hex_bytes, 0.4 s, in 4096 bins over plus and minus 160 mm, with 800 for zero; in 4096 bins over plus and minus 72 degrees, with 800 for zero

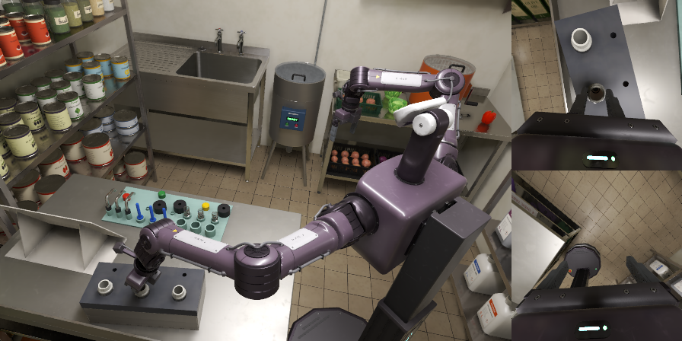R 412 755 1200, 0 100 0, 82 0 57, 110. L -299 929 574, -31 94 13, 39 0 92, 33. Base. Camera 1109, 4 63 78, 100 -6 0

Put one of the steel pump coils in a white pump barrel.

8008008008008008000008829537957D681684A9B7800800800
